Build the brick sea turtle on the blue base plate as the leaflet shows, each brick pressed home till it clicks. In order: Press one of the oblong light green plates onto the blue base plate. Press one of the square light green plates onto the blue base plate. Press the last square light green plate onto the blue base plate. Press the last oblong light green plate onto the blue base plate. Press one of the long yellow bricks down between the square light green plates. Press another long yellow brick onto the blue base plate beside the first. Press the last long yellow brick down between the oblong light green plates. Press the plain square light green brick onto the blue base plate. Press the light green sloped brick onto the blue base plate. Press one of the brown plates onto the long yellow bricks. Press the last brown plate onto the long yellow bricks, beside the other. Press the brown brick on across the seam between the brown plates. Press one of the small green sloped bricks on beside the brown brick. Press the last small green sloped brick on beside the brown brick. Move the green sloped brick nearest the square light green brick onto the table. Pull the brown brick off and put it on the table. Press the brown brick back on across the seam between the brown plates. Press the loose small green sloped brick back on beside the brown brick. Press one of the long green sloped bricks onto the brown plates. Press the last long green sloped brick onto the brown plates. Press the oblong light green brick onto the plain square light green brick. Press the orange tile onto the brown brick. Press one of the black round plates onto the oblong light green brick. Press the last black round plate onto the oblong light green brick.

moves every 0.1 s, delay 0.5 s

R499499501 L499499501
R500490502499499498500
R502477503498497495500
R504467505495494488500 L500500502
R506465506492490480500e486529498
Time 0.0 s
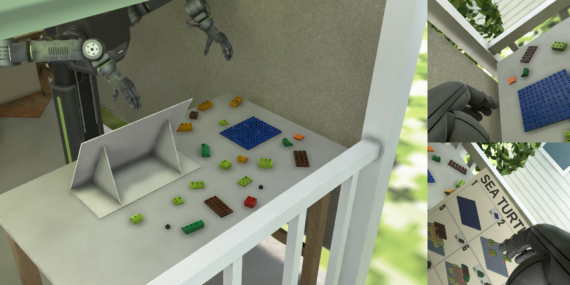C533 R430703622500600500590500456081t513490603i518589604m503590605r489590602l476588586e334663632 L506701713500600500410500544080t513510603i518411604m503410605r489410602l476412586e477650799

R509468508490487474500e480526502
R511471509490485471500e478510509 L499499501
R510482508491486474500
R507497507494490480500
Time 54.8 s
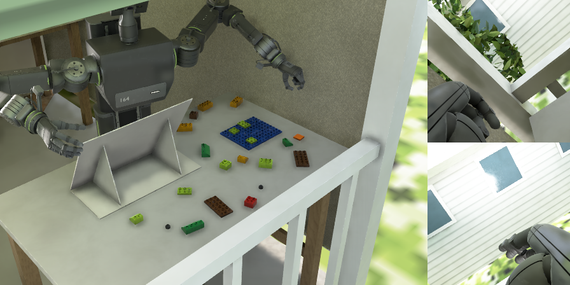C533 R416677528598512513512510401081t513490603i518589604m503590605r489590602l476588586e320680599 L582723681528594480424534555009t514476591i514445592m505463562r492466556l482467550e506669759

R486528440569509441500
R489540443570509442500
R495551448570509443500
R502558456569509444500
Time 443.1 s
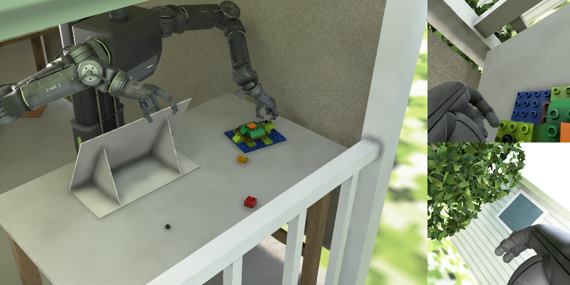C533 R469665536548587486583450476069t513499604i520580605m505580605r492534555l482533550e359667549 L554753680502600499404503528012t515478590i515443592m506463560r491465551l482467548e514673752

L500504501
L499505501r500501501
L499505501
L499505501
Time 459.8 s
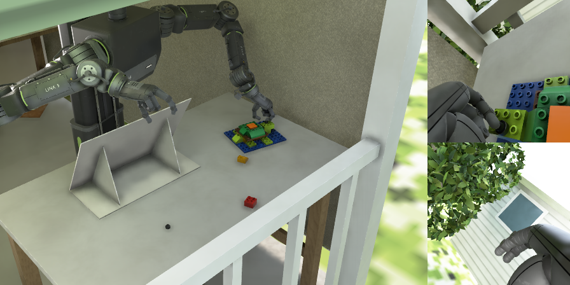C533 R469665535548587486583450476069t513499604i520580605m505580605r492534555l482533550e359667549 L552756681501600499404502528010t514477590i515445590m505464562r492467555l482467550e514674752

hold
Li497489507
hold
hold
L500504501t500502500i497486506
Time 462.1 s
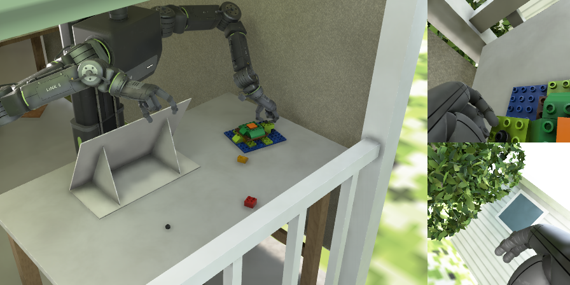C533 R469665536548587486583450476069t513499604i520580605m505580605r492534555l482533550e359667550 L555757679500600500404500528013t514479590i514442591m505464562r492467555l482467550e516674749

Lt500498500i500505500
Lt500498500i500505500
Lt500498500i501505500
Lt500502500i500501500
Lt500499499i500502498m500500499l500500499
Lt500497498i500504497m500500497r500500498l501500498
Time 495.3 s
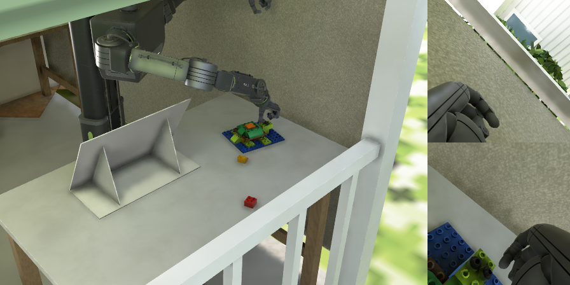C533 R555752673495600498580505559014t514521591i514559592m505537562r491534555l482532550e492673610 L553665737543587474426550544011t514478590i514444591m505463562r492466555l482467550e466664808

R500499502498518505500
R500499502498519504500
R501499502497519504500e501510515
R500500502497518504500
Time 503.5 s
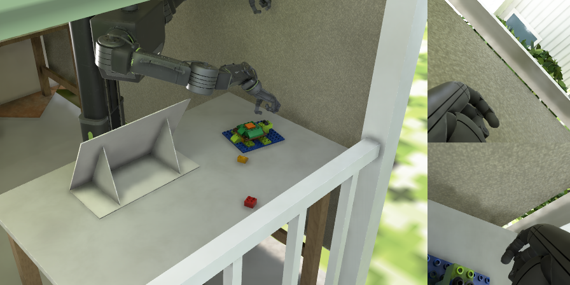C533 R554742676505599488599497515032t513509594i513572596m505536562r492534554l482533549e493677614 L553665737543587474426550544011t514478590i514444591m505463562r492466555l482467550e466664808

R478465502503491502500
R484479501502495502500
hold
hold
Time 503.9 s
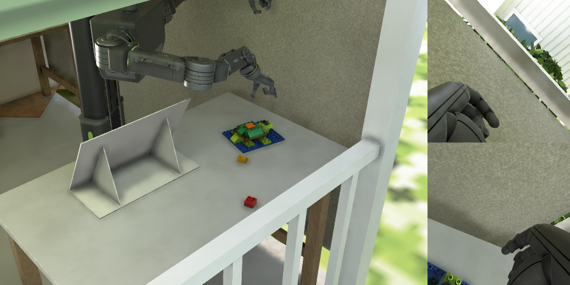C533 R550725676503600495595499531058t514492604i513588604m505536562r492534555l482533550e491669606 L553665737543587474426550544011t514478590i514444591m505463562r492466555l482467550e466664808

hold
hold
hold
hold
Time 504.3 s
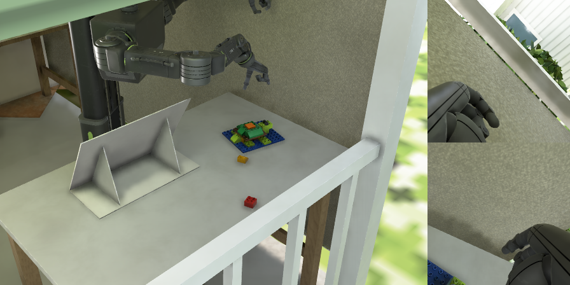C533 R543714677501600499592499540060t513489603i513589604m505536562r492534555l482533550e489662599 L553665737543587474426550544011t514478590i514444591m505463562r492466555l482467550e466665808

hold
hold
hold
hold
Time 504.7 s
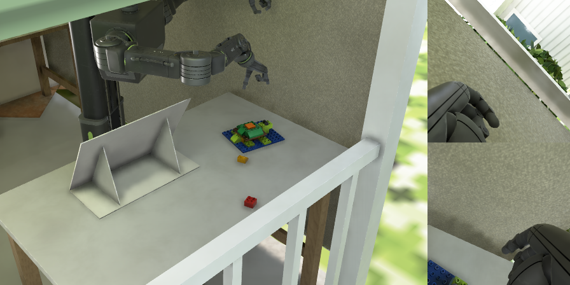C533 R543714677500600500592500540061t513489603i513589604m505536562r492534555l482533550e489662599 L553665737543587474426550544011t514478590i514444591m505463562r492466555l482467550e466665808

hold
hold
hold
hold
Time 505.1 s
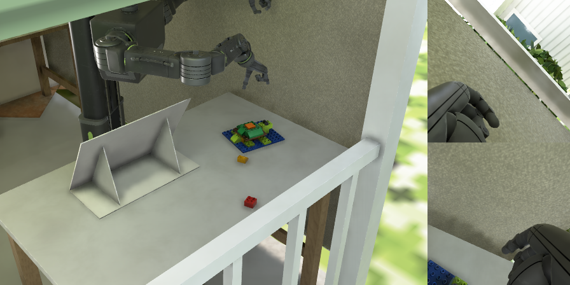C533 R543714677500600500592500540061t513489603i513589604m505536562r492534555l482533550e489662599 L553665737543587474426550544011t514478590i514444591m505463562r492466555l482467550e466665808

hold
hold
hold
hold
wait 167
done
